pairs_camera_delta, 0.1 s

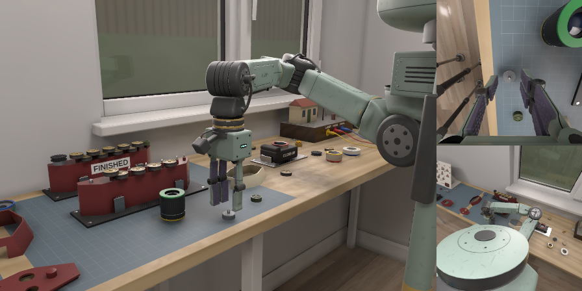R 21 111 755, 0 97 24, -68 -17 72, 41. Base. Camera 1113, 0 -97 -24

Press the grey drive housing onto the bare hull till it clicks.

position x=+1 y=+10 z=+3 rotation rx=+0.0 ry=+0.0 rz=+0.1 | base forward=+0 left=+0 turn_left=+0.0
